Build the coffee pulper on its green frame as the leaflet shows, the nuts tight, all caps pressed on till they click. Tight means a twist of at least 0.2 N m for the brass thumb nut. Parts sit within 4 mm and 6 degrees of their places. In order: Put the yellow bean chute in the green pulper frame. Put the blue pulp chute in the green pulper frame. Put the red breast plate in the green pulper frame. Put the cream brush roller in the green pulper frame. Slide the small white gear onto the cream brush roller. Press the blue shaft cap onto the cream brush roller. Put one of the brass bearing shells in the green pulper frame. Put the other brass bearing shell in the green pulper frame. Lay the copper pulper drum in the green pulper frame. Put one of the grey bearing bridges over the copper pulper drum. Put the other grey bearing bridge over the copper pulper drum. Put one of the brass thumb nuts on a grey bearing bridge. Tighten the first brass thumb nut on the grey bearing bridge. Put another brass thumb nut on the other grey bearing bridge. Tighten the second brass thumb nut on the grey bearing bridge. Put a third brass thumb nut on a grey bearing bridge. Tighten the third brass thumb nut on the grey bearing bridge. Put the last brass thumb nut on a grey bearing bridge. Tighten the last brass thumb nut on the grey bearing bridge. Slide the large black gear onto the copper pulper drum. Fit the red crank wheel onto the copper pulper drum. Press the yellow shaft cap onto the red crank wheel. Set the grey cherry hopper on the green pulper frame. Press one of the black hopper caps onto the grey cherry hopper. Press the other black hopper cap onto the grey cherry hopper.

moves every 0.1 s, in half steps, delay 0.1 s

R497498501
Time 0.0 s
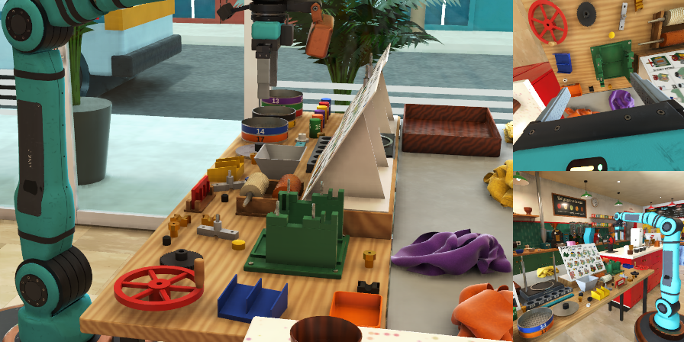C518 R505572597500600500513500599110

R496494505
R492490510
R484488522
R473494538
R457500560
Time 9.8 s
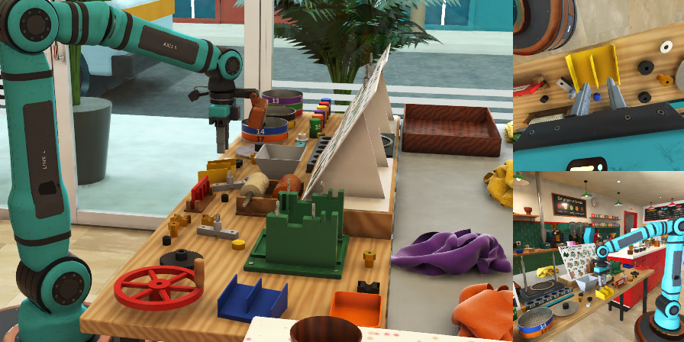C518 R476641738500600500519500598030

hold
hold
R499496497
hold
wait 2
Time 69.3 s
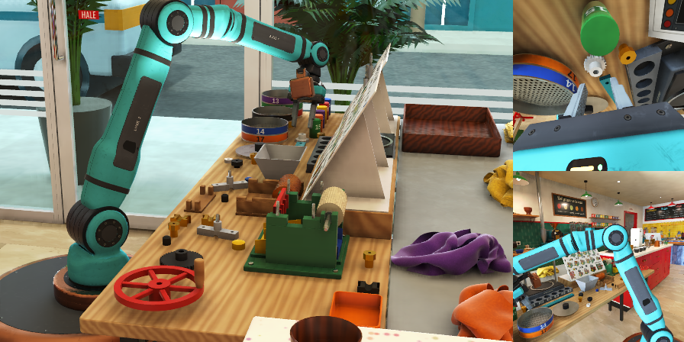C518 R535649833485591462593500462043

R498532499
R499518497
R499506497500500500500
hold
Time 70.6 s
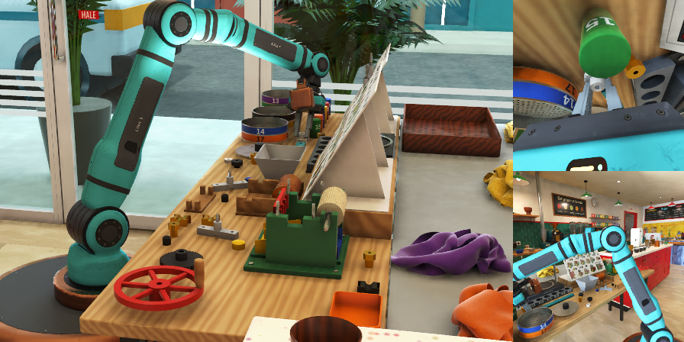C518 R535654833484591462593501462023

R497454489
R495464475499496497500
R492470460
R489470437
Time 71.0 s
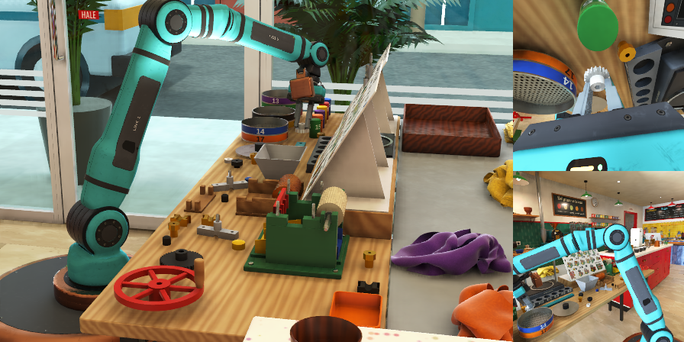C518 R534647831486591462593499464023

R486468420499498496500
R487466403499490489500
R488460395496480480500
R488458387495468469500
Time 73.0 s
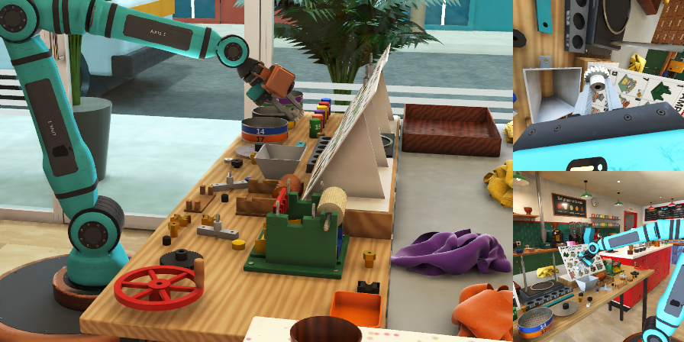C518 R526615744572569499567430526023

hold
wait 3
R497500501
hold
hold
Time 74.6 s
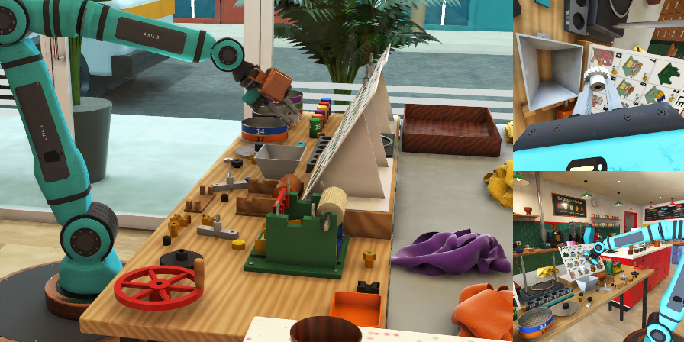C518 R523616728573569498567430526023

B496433500
B497431500
B497431499
B497433499
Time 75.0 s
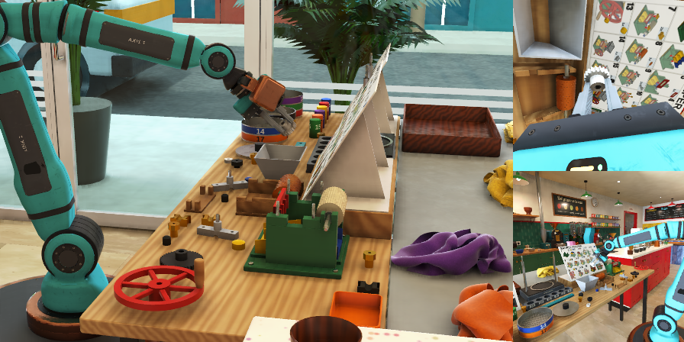C518 R518615701573569498567430526023

B497437500
B497444500
B497453500
B498463499
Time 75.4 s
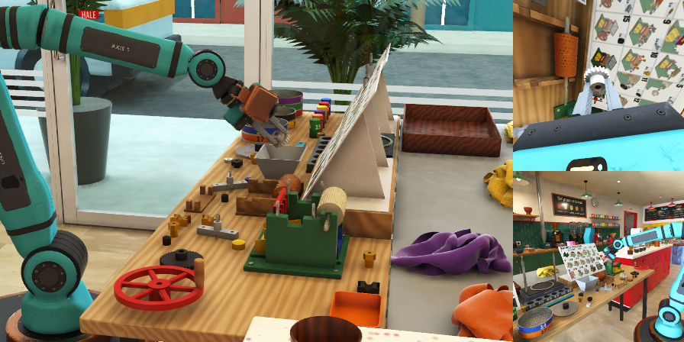C518 R513615672573569499567430526023

B499474499
B500486500
hold
hold
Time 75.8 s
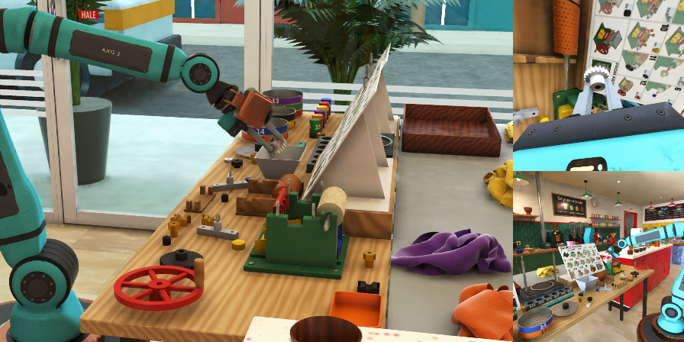C518 R511615663573569499567430526023

R497498501
hold
hold
R500486494501498498500
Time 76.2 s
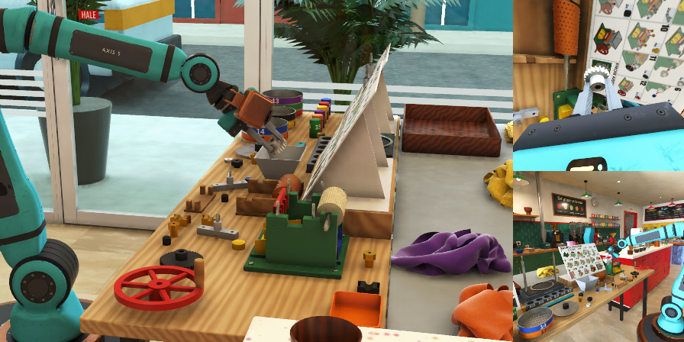C518 R511615664573569498567430526023

R501476485503496497500
R504468463507490492500
R507470439508484488500
R510470419509482484500
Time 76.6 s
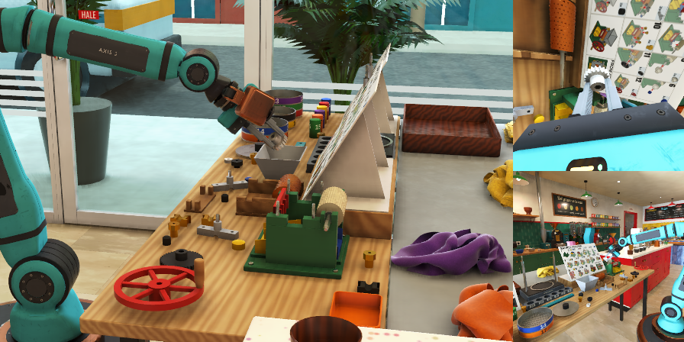C518 R512612660574567503564428527023

R511472409509482484500
R511476401511482485500
R513480395513482485500
R514484391514480483500
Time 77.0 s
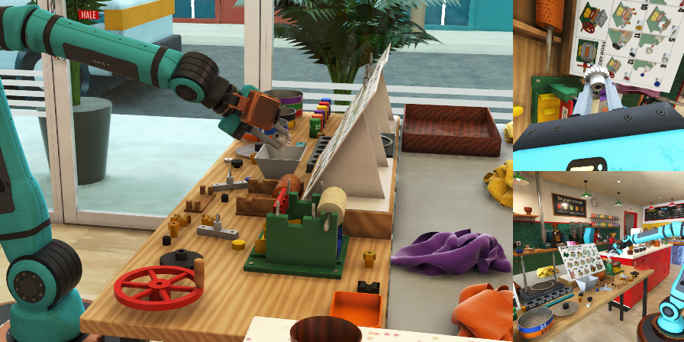C518 R514608643579559517554421528023

R513484389516478482500
R512488384516476482500
R513490382518474483500
R512496384518474483500
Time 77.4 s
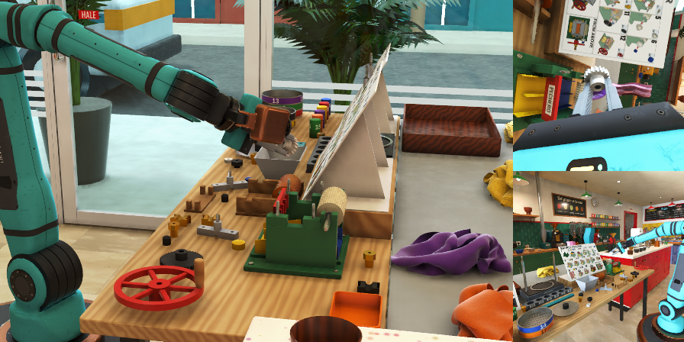C518 R517605622581548534541413527023

R512502384520474483500
R509512387521474486500
R509522387523474488500
R509534394523476488500
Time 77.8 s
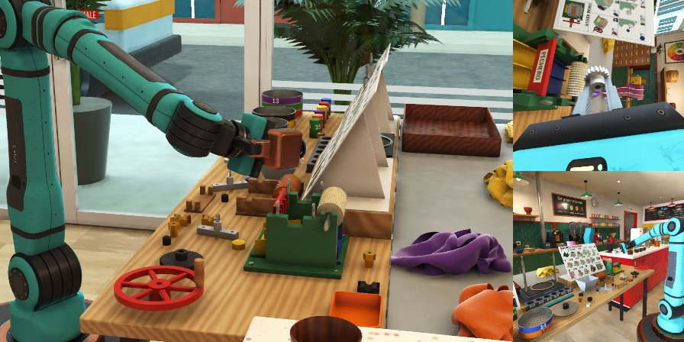C518 R519606601578535552528406521023

R509550400520476490500
R511562409520476490500
R515572416522474490500
R526576426524474491500
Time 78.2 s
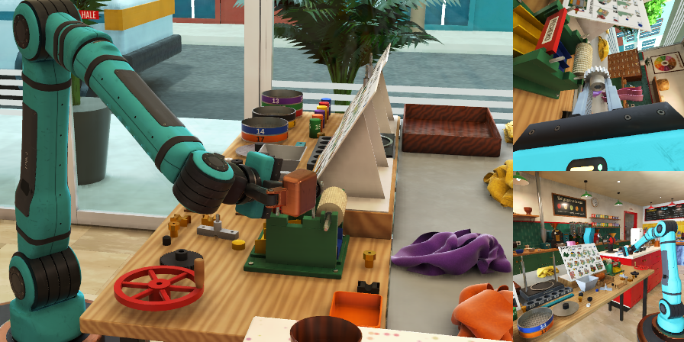C518 R521616582570523567520403512023

R543578440523476493500
R554568457521478494500
R555554474518482495500
R542534488513488498500
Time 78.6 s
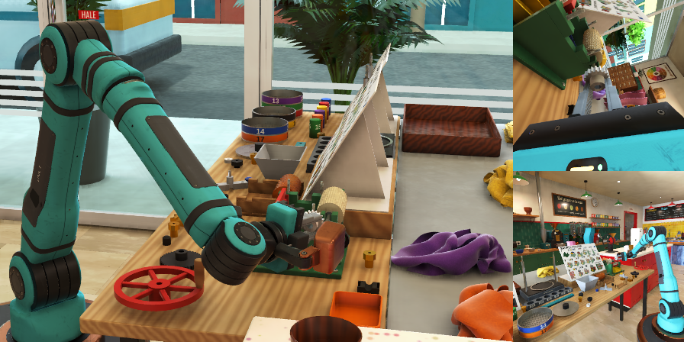C518 R529630571560509579514401501023

R522514497507494498500
hold
hold
hold
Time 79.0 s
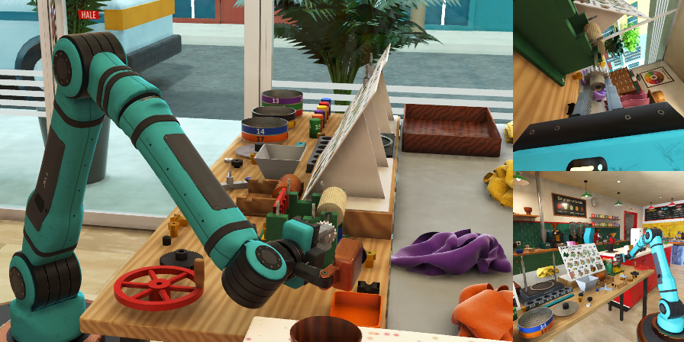C518 R533633570557505582513401497023

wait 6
R501496504
R502496507499498497500
R501496515
R501498521
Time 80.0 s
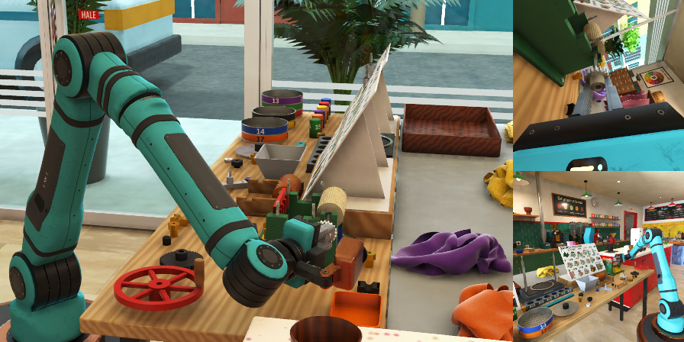C518 R533633571556505582513401497023

R502498526
R504498527
R504496527
R503496524
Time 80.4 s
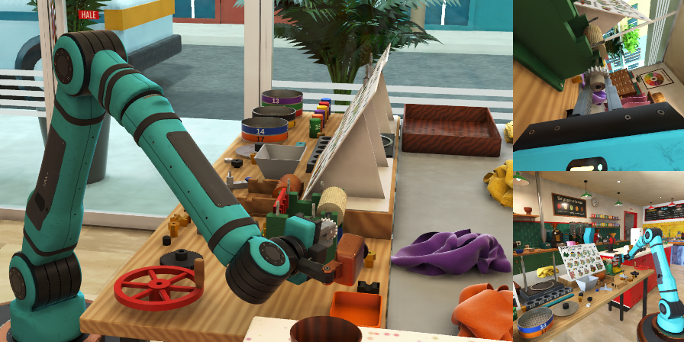C518 R534633575556505583512401498023

R501496517
hold
hold
hold
R501498515
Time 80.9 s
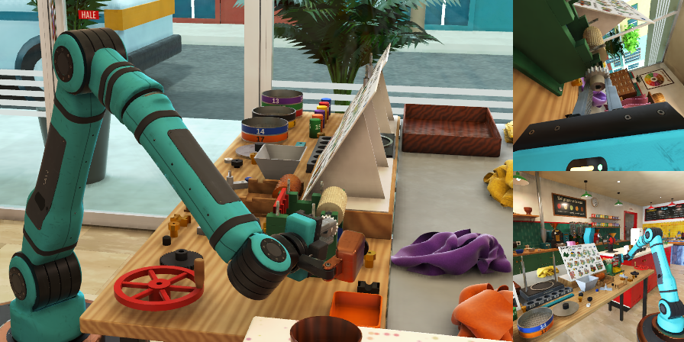C518 R535633577556505583512401498023

R503498528
R505498537
R504498533
R502498520
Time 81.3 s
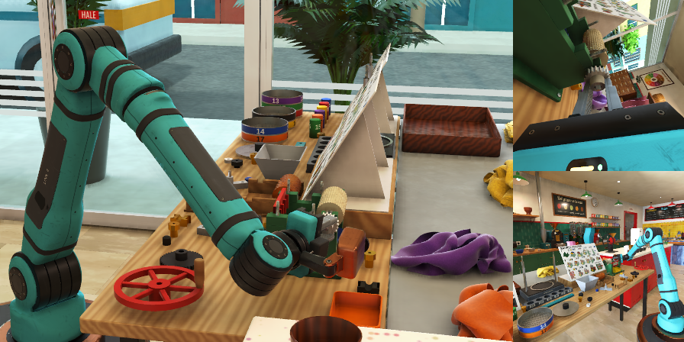C518 R535633582556505583512401497023

hold
hold
R499498504500500500513
R497498501
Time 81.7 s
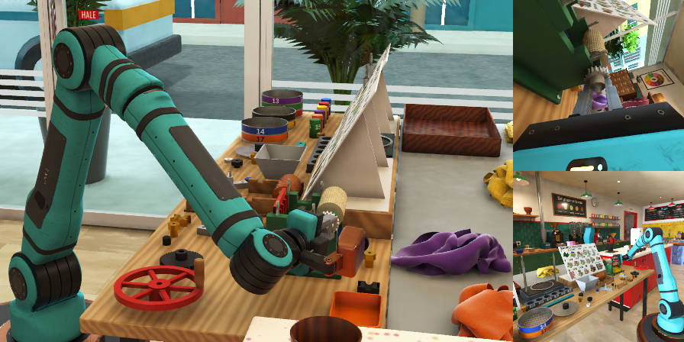C518 R536633583556505582512401497023

hold
R498496499
hold
hold
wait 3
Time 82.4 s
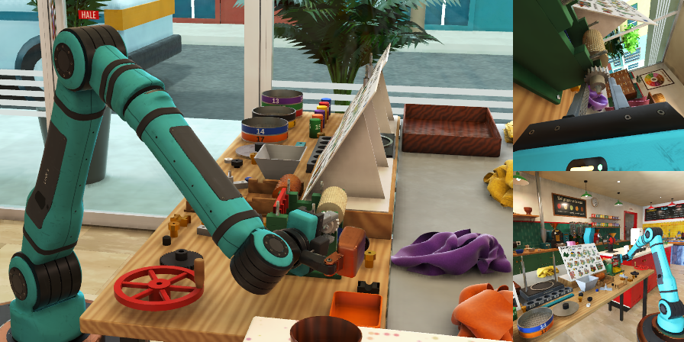C518 R536633583556505582512401497036

R485496482
R470494463
R462494450
R462492454
R462490475
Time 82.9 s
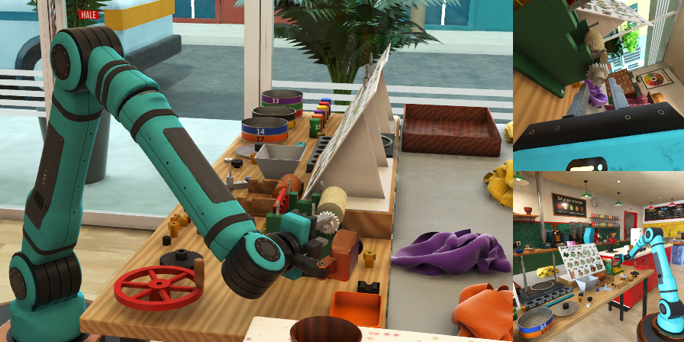C518 R532633577557505582512401497036

R454486498497500501497
R438480530487496502500
R420474552473492504497
R408472571463488505500
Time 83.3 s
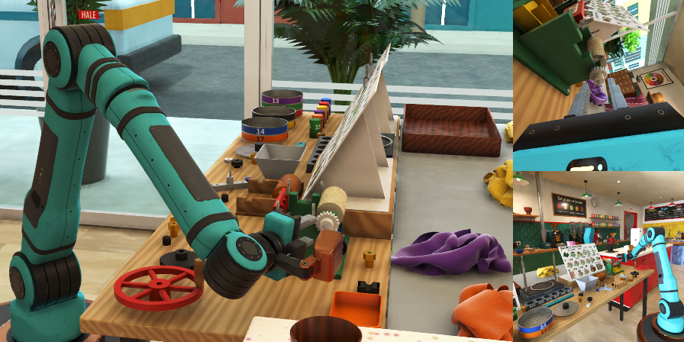C518 R524631575556507582513401499033

R405472579456488507500
R405472585458488505500
R408474588460488506500
R415476594463488503500
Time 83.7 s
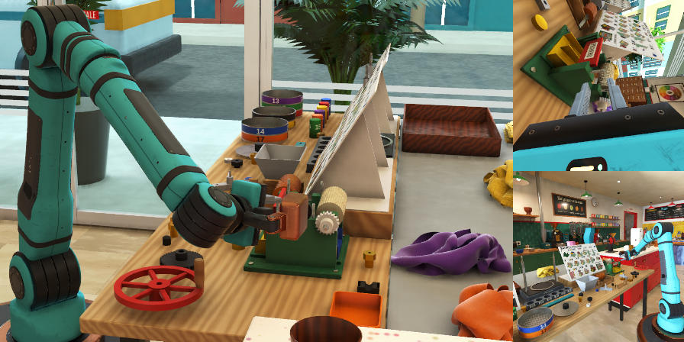C518 R507626588550529582515404524032

R422478599463490503500
R428480605466490502500
R433484609468490502500
R441488611466490502500
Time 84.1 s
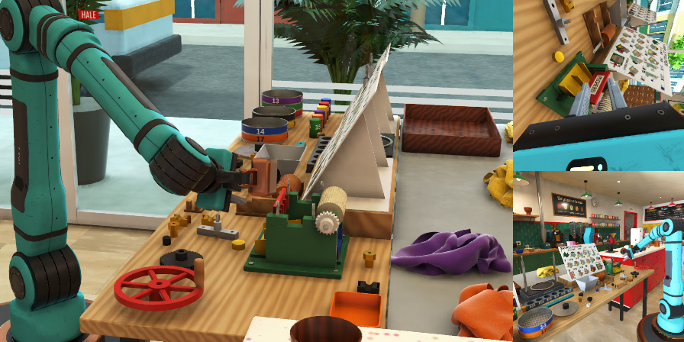C518 R492622606545547576515412546032

R446492613460488502500
R450494614456488500500
R456496616456488498500
R460496617459488497500
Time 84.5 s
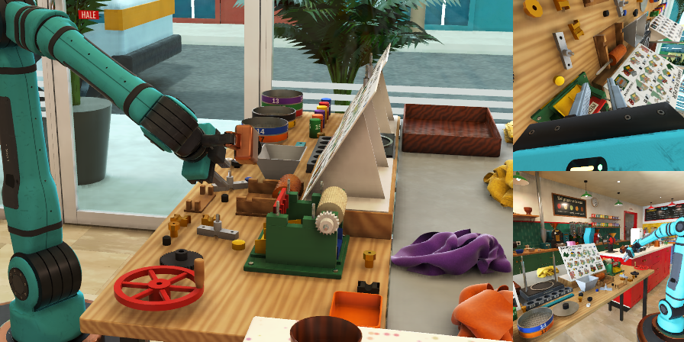C518 R483621626539565565511426566032

R464498617461488498500
R469500610463490496500
R473500603468492496500
R479500596470492496500
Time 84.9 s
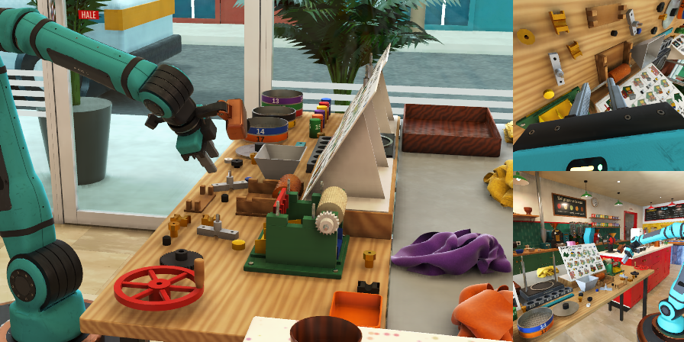C518 R476621647536579550505445584032

R483502591472492497500
R486502588474492496500
R489504585475492494500
R492504582475492494500
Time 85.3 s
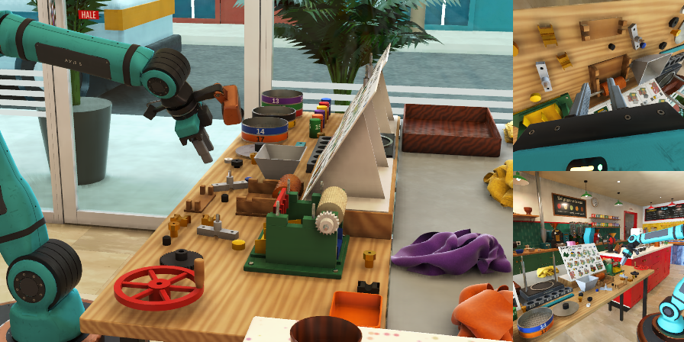C518 R473622664535587535500462593032

R496506578475492494500
R500508578477492494500
R502512577475492494500
R505514575474492496500
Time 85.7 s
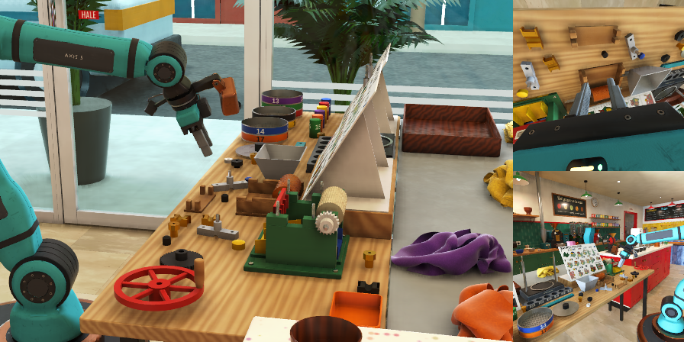C518 R472623679537590522494478597032

R510518579474492496500
R516522587477494494500
R523530598481494494500
R531536605489496496500
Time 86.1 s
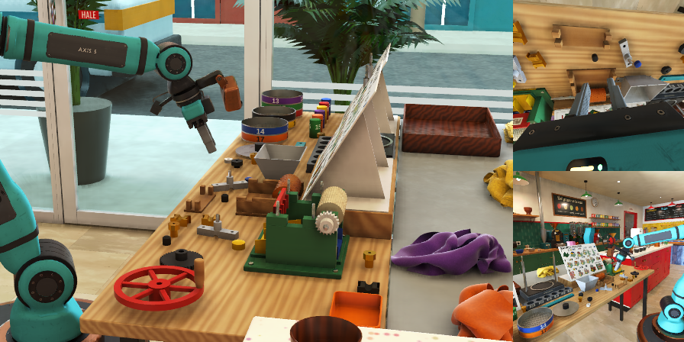C518 R474627693539592509489496599032

R543544608
R555552604
R563556596
R569562585
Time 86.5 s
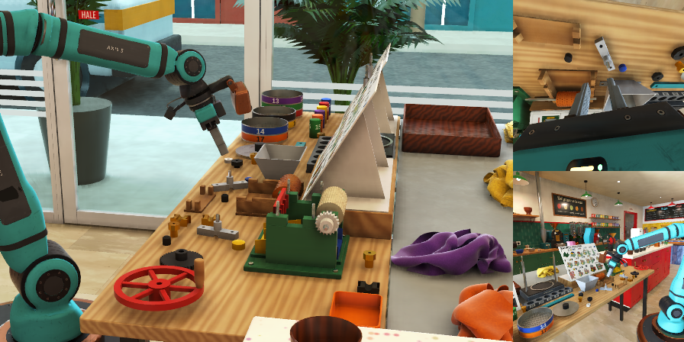C518 R481634712541591504487501599032

R571560573
R561552558
R546538540
R525520519
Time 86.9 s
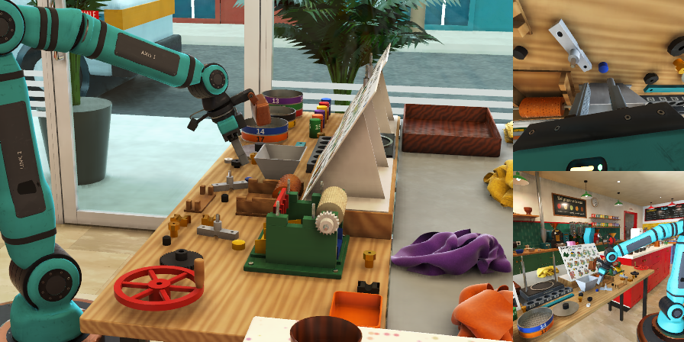C518 R493645727540591504487501599032

hold
hold
hold
R498498499
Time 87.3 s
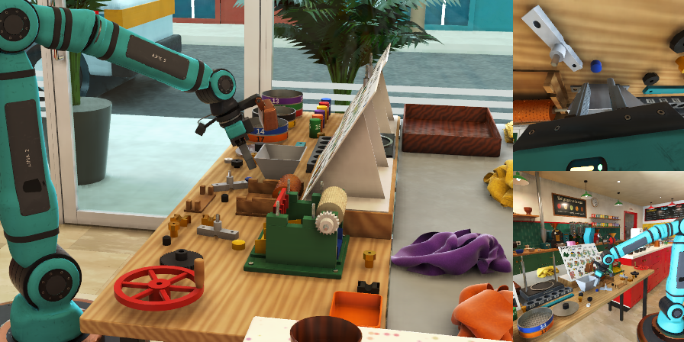C518 R497648729540591505487501599032

hold
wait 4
R499512497
R499528497
R500540500502500501500
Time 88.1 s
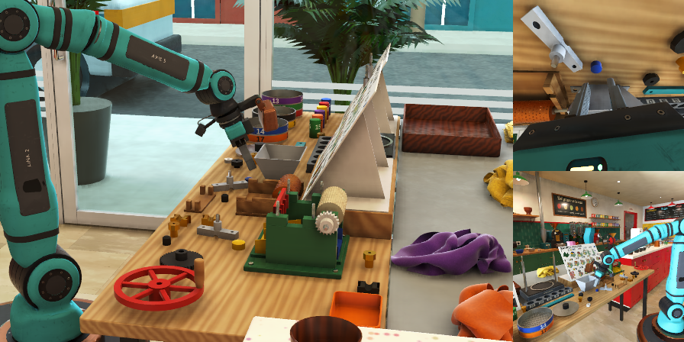C518 R497650729540591505487501599032

R498540499
R498534499
R498524499
R498514499
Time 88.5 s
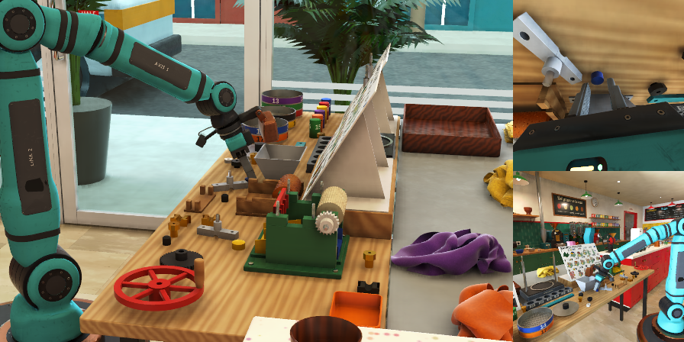C518 R497657729540591505487500599032

hold
hold
R498496499500500500468
hold
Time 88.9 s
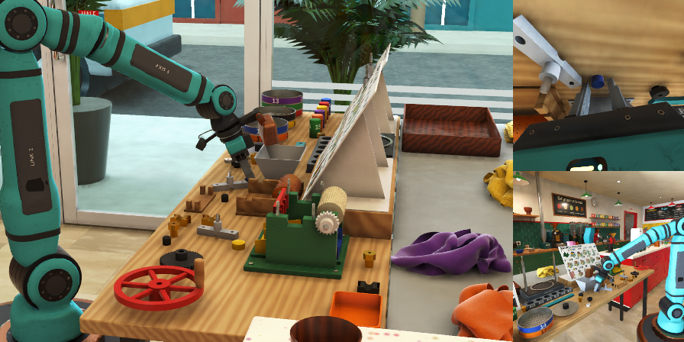C518 R497658729540591505487500599032

hold
R499498497
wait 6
R497498497
hold
hold
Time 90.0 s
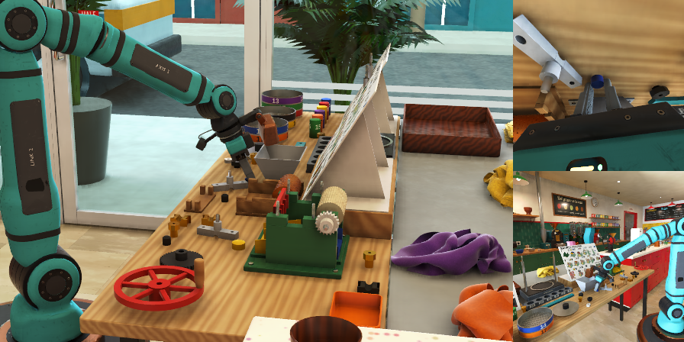C518 R497658729540591505487500599020

hold
R499474497
R497452497
R492440493502500501500
R487448489504502501500
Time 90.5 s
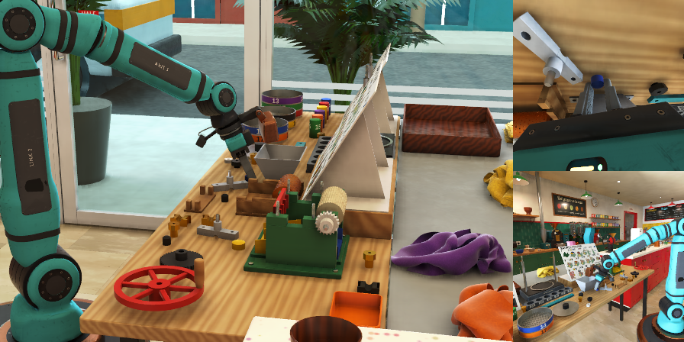C518 R497655729540592505487500599020

R477454474510504503500
R469452454513504504500
R458444429522506505500
R450438414527508507500
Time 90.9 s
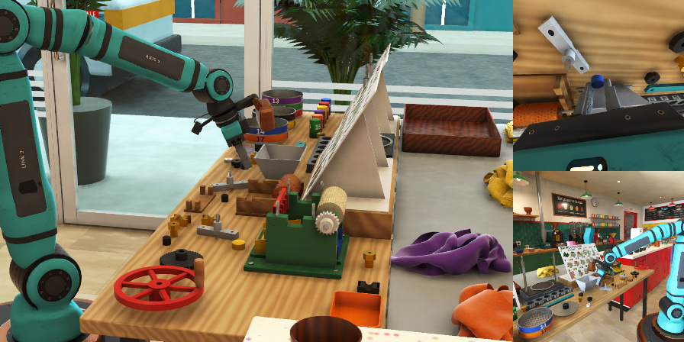C518 R493646725539592509489495599020

R452440400527510507500
R459448392523508506500
R474460386521508507500
R482468387520508504500
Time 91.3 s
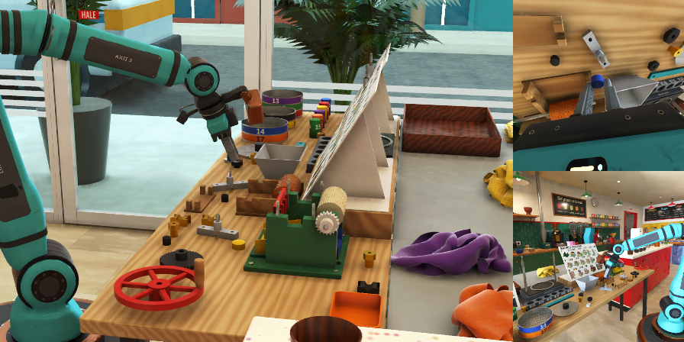C518 R485636708536591523494478597020

R491476392522508505500
R493482399523508506500
R498484403527510507500
R501488401527510507500
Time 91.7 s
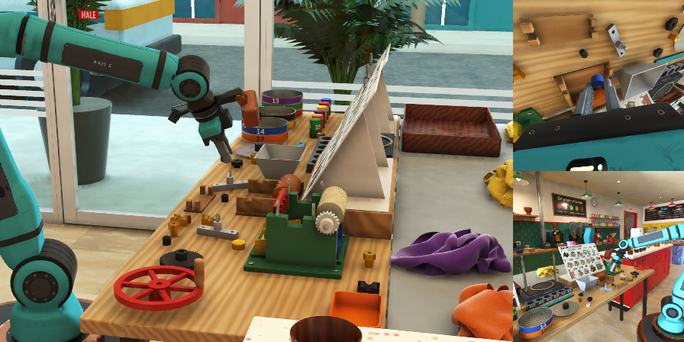C518 R483631688534587534500464593020

R503488400526510504500
R504490398526508504500
R505492394524508504500
R507494387526508504500
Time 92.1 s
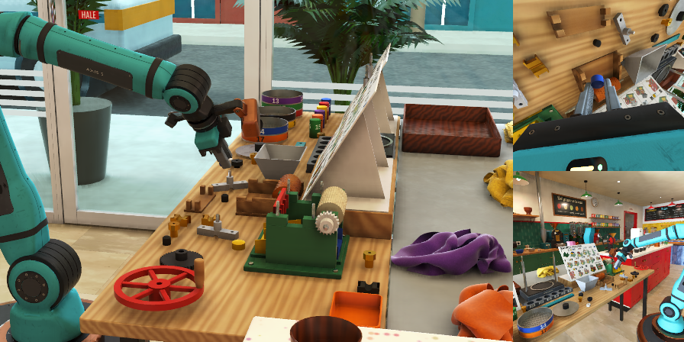C518 R483628670534581547506448585020

R509494381526510504500
R513492376528510505500
R514490374530510504500
R516490373533510502500
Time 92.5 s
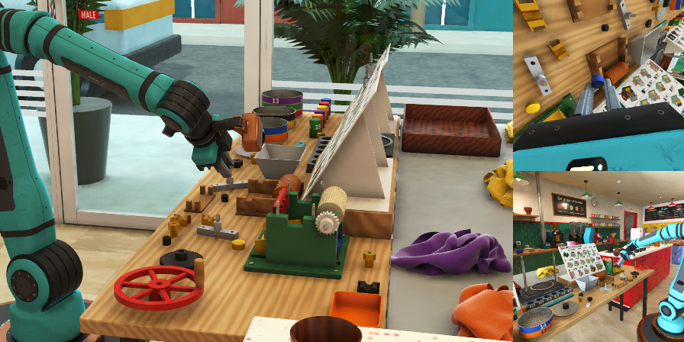C518 R485627649536573559512434574020

R518490373535510503500
R522490373535510503500
R524488373533510502500
R528488375529508501500
